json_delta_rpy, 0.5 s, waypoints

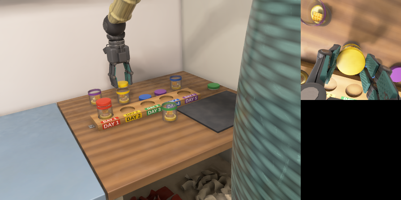R 920 -184 97, 1 0 -100, -14 -99 0, 52. Base. Camera 16 326 447, 74 -54 -40, -61 -79 -8

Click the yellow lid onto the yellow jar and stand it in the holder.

{"arm": {"position": {"x": -0.7, "y": -0.4, "z": -28.9}, "rotation": {"roll": -0.1, "pitch": 0.0, "yaw": 0.0}, "grip": 0.38}, "base": {"forward": 0.1, "left": 0.0, "turn_left": 0.0}}
